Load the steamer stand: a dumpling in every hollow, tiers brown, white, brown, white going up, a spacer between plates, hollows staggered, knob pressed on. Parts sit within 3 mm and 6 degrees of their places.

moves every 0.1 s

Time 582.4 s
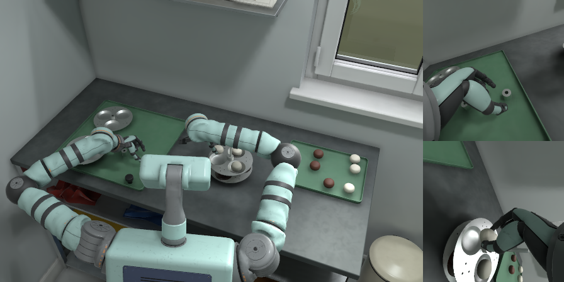C543 R502760519530595494522499597015t513519604i513557605m506537553e554724472 L431775527547588494488500401027t513488604i513434605m506463562e351746458

R503510496
R502502498499501501500
hold
hold
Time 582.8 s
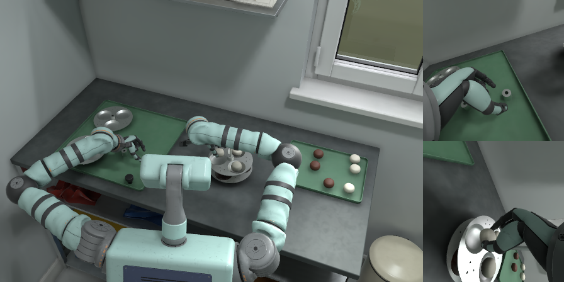C543 R502762519529596493524500597015t513519604i513557605m506537553e554725472 L431775527547588494488500401027t513488604i513434605m506463562e351746458

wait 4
R502498499
hold
hold
hold
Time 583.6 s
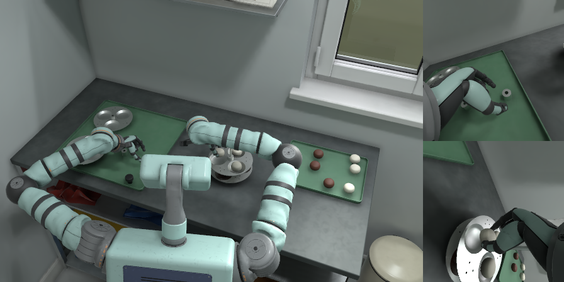C543 R503762519529596493524500597015t513519604i513557605m506537553e555725472 L431775527547588494488500401027t513488604i513434605m506463562e351746458

R500503498t500507499
R499508498t500506499i500494499e500511504
R500510498e499513505
R500509498t500505499m500500501
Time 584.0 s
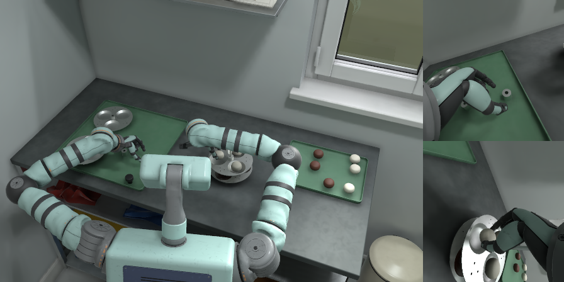C543 R502766519529596493524500597016t513519604i513558605m506537553e555728472 L431775527547588494488500401027t513488604i513434605m506463562e351746458

R501507498i501494499
R501504499
Ri501495499m500500501
hold
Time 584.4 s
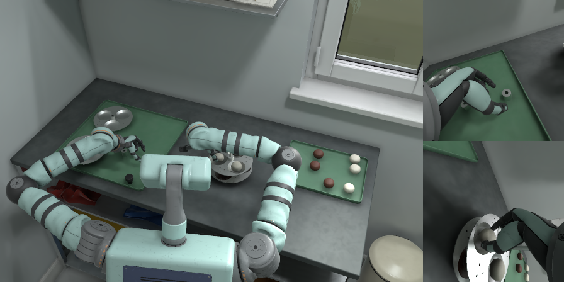C543 R502768519529596493524500597016t513519604i513558606m506537554e555729473 L431775527547588494488500401027t513488604i513434605m506463562e351746458

hold
R500499498t500503500i500497500 L507503501t500494500i500505500
Rt500499500i500499500 L513509504
R500498499i500501500 L514513504i500505500
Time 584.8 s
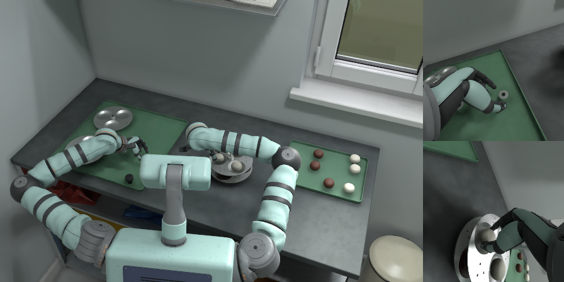C543 R502769519529596493524500597018t513518605i513558606m506537555e555729473 L435778528547588494488500401020t513483605i513438605m506463562e352748460

R500496499t500498500i500501500 L512514503t500496500i500505500
R500490499t500498500i500503500 L507512501t500496500i500505500
R501483499t500497500i500503500 L503509499t500496500i500505500
R503478502t500492500i500509500m500499503 L501504498t500496500i500505500
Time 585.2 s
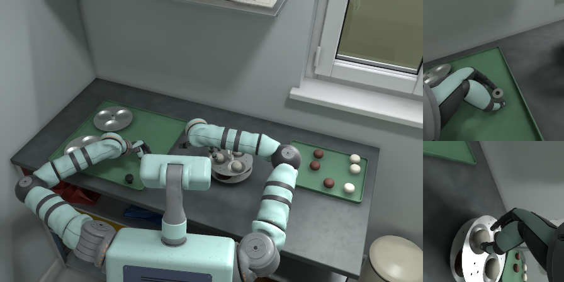C543 R502764519529596493524500597022t513515605i513562606m506537555e554727472 L437783529547588494488500401013t513479605i513443605m506463562e354752463

R505477508501500501500t500489500i500512500m500499505 Lt500496500i500505500
R511483523501499503500t500492500m500500505 Lt500495500i500505500
R519492537501497506500m500500504e505529508 Lt500499500i500501500
R526498541501496508500m500500503e508536508 Lt500496499i501505499
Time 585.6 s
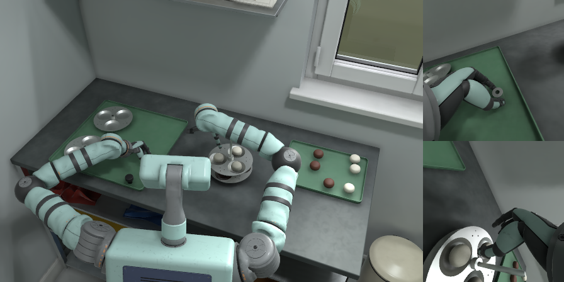C543 R507758531522597494521502598036t513506605i513573606m506537561e555730473 L437784529547588494488500401010t513478605i513446606m506463562e354752463

R533502539502497508500 Lt500492497i501509497m500500498
R542504526502497508500 Lt500489497i501511497m500500497
R549506511502496508500 Li501510497
R552507497503496509500 L501496498t501489497i502511497m500500497
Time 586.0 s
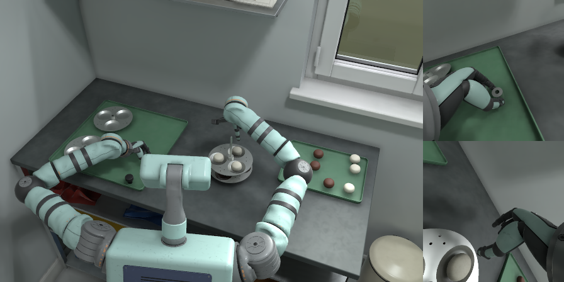C543 R526761542510599496516502599036t513506605i513573606m506536562e565741471 L437783529547588494488500401008t513476604i513447605m506463559e354752463

R552508488502497509500 L501493499
R552508484501497508500 L502484499m500500497
R551508483501496508500 L506475498
R550507482501496508500 L516469496
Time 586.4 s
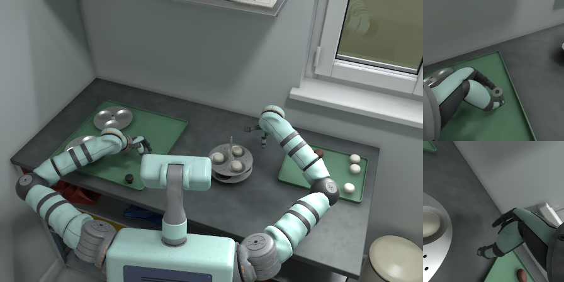C543 R548765536497600499510502599036t513506605i513573606m506536562e585748458 L439776529547588494488500401008t513476604i513447606m506463556e355750464

R550508482501497508500 L528467495m500500498
R551508482501497508500 L537470493
R550508483501497509500 L542475492
R550508483501497509500 L544476492m500499498
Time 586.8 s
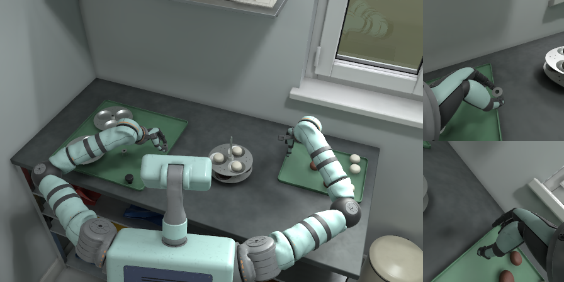C543 R570769529484599500505501600036t513506605i513573606m506536562e597752441 L456764526547588494488500401008t513476604i513447606m506463554e364747474

R550508483501496508500 L544476492
R547507483501496507500 L544475492
R543506484500497507500 L543475492
R533505488500498505500 L543476491
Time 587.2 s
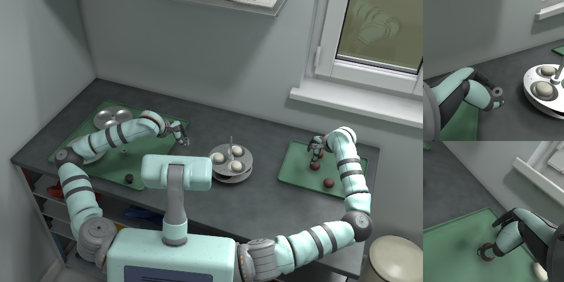C543 R590773522473596500500500600036t513506605i513573606m506536562e602752429 L476754524547588494488500401009t513476604i513447606m506462553e381741485

R522503492501499503500 L543477491
R510500495500499502500 L542476492
R502499497 L541476492
L539477492
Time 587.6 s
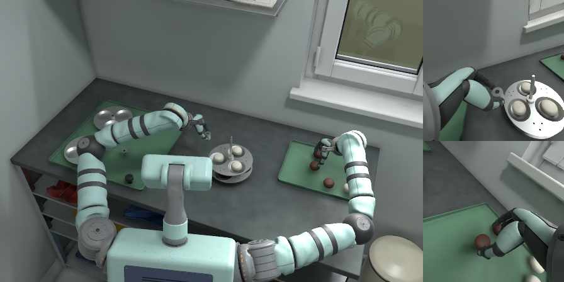C543 R594774521470595499498500600036t513506605i513573606m506536562e603753428 L495744521547588494488500401009t513476604i513447606m506462553e399733490

L536479493
L527484494
L518488495
L508493497
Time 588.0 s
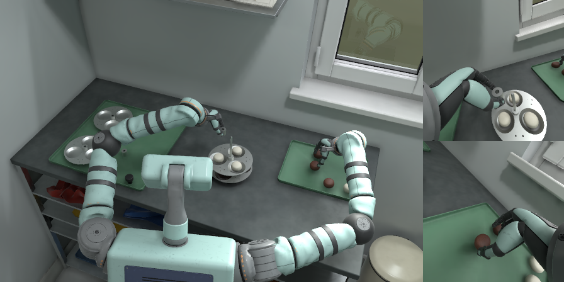C543 R594774521470595499498500600036t513506605i513573606m506536562e603753428 L506738519547588494488500401009t513476604i513447606m506462553e413727490

hold
hold
hold
L499498499
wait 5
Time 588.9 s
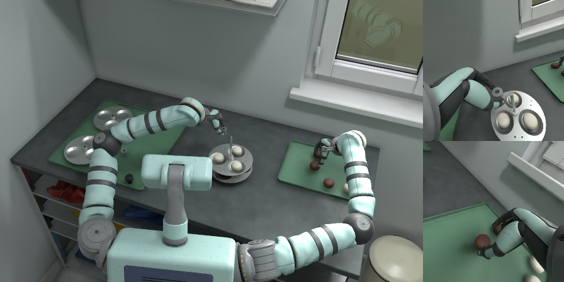C543 R594774521470595499498500600036t513506605i513573606m506536562e603753428 L507738519547588494488500401009t513476604i513447606m506462553e413727490

R497498499 L497498499
hold
hold
hold
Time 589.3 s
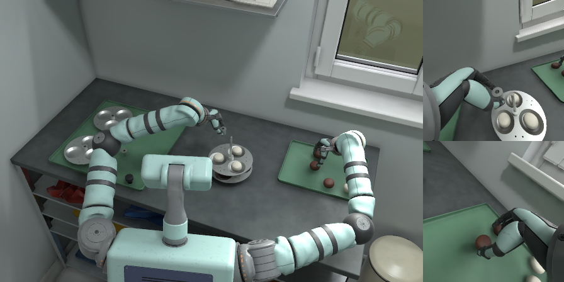C543 R594774521470595499498500600036t513506605i513573606m506536562e603753428 L506738519547588494488500401009t513476604i513447606m506462553e413727490

L510498496
L519499494
L516502495
L508505497
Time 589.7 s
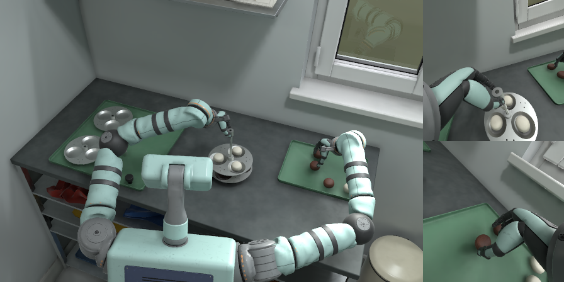C543 R594774521470595499498500600036t513506605i513573606m506536562e603753428 L513739518547588494488500401009t513476604i513447606m506462553e418726489

L502507499500499499500
R498497499 L499506499
L498506499
L498507499
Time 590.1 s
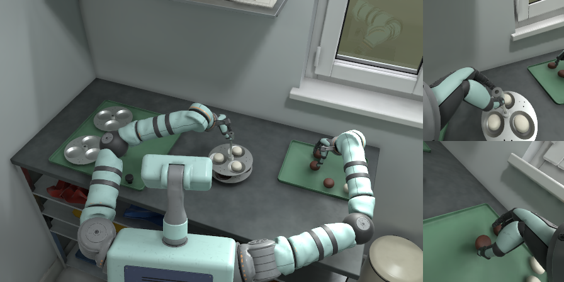C543 R594773521470595499498500600036t513506605i513573606m506536562e603753428 L513743518548588495489500401009t513476604i513447606m506462553e418728490

L499510499
L499516499
L498526499
L498533499
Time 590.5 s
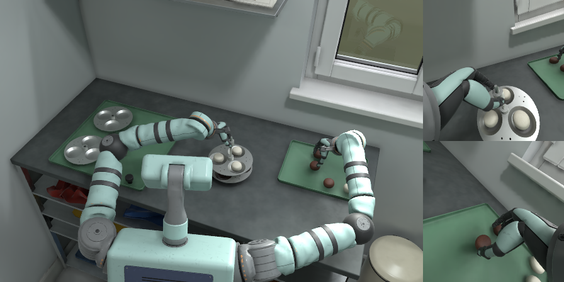C543 R594773521470595499498500600036t513506605i513573606m506536562e603753428 L513753518548588495489500401009t514476604i513447606m506462553e417733491

L499532499
L498527499
L498518499
L499511499
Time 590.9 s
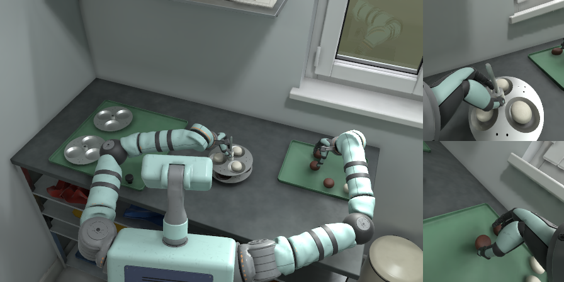C543 R594773521470595499498500600036t513506605i513573606m506536562e603753428 L513764518548588495489500401009t514476604i513447606m506462553e416740493

hold
L498500499
hold
hold
L499499499t501492498i501509497
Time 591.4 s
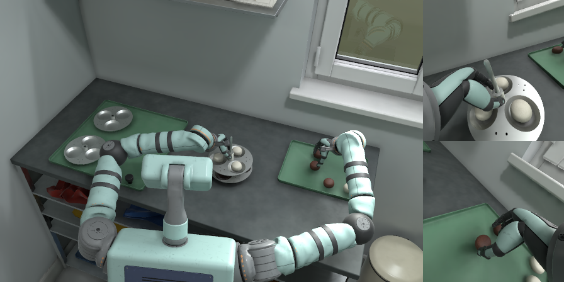C543 R594773521470595499498500600036t513506605i513573606m506536562e603753428 L513765518548588494489500401009t514476604i513447606m506462553e416741493

Lt500497499i500503499
L499498499t500501500i500499500
L498496499t500501500i500499500
L497494499t500502500i500498500
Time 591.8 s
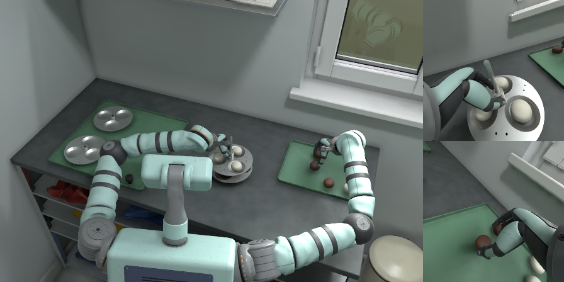C543 R594774521470595499498500600036t513506605i513573606m506536562e603753428 L513764518548588494489500401011t514478604i513446606m506462553e416741493

L494492499t500502500i500498500
L485489500t500505500i500493500m500500501
L476486503t499510500i500488500m500501505
L465487509500498500500t499508500i500490500m500502506
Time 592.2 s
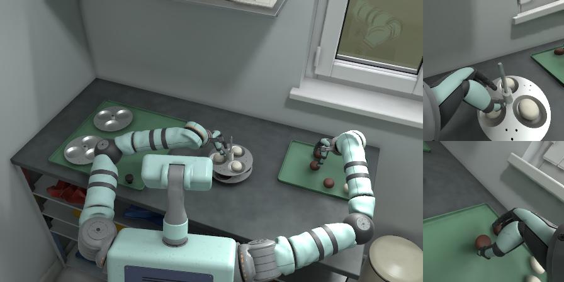C543 R594773521470595499498500600036t513506605i513573606m506536562e603753428 L507760519548588495489500401019t514483604i513439606m506463554e410739492

L456490515500496500500m499501506
L453496520500493500500m499500505
L453502524500491500500
L453504526500490501500
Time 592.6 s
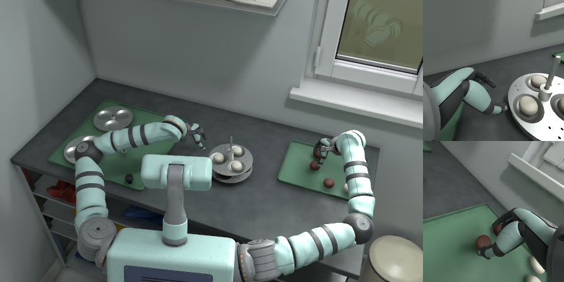C543 R594773521470595499498500600036t513506605i513573606m506536562e603753428 L487759527549587499499500400027t513488604i513433606m505464561e394739490

L453504526500490501500m500500501
L453504526500490500500
L453505526500490500500
L453505526500490501500
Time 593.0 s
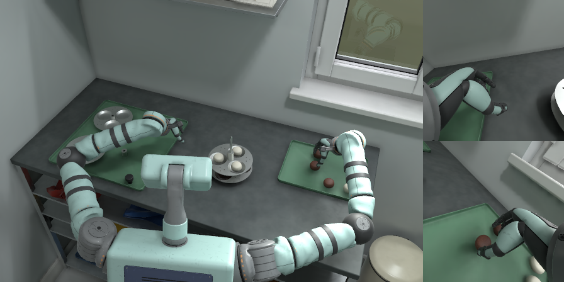C543 R594773521470595499498500600036t513506605i513573606m506536562e603753428 L467762539548588506514500401027t513488604i513433606m505464562e381742485

L453505527500490500500
L454504526500491500500
L453504526500490501500
L453505526501490500500
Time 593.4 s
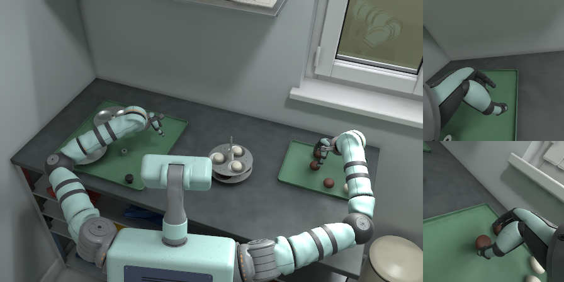C543 R594773521470595499498500600036t513506605i513573606m506536562e603753428 L446764551546588513528499404027t513488604i513433606m505464562e372744480

L453505526501490500500
L454505526500490500500
L454504526500490500500
L454504525501490501500
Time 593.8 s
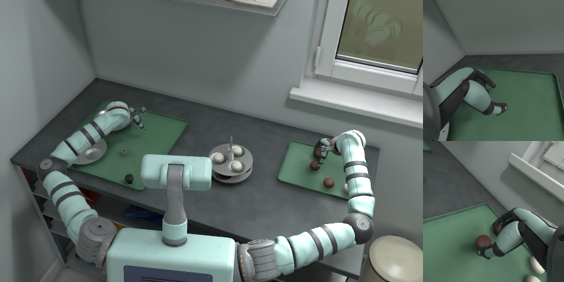C543 R594773521470595499498500600036t513506605i513573606m506536562e603753428 L425767563544588520542499409027t513488604i513433606m505464562e368746477

L454505525501490501500
L454505526500490500500e503502502
L454505526500490500500
L457504524501490500500
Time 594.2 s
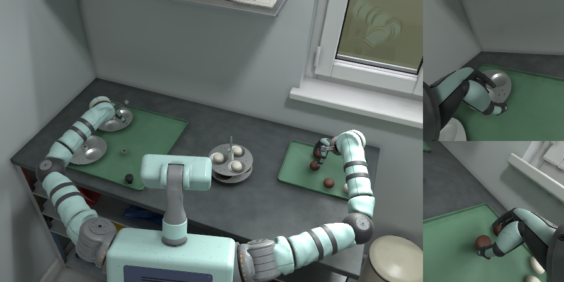C543 R594773521470595499498500600036t513506605i513573606m506536562e603753428 L404770575540588526555499417027t513488604i513433606m505464562e368746477

L461503523501491501500
L469502518501493501500
L479501511501495500500
L489500505
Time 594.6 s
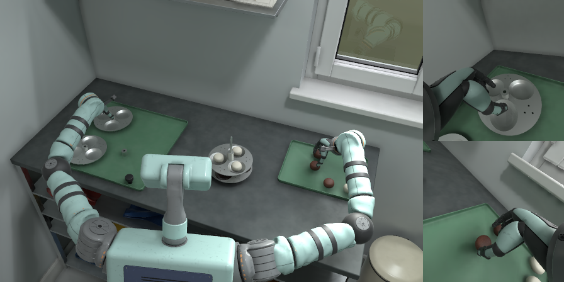C543 R594773521470595499498500600036t513506605i513573606m506536562e603753428 L390772583537588530564500423027t513488604i513433606m505464562e371748480

hold
hold
hold
hold
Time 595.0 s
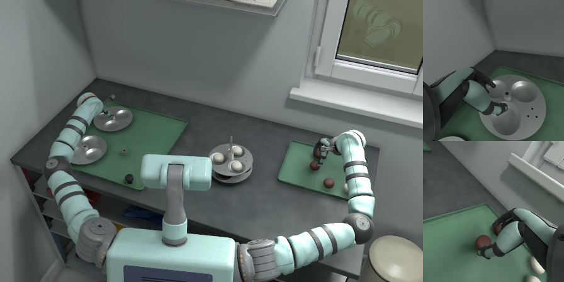C543 R594773521470595499498500600036t513506605i513573606m506536562e603753428 L389772584537588531564500423027t513488604i513433606m505464562e371748480

hold
hold
L501498498
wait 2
L500498499
hold
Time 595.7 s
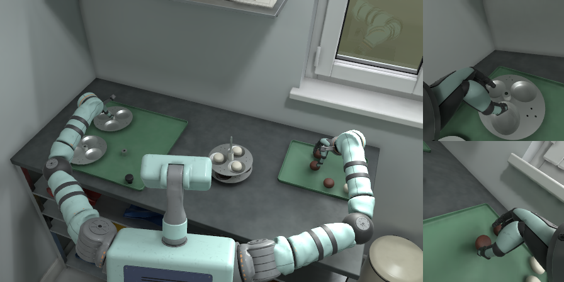C543 R594773521470595499498500600036t513506605i513573606m506536562e603753428 L389772584537588531564500423027t513488604i513433606m505464562e371748480

L500499499t500497500i500503500
L502503505t500495500i500505500
L504508510500501500500t500495500i500505500
L505513512t500496500i500506500
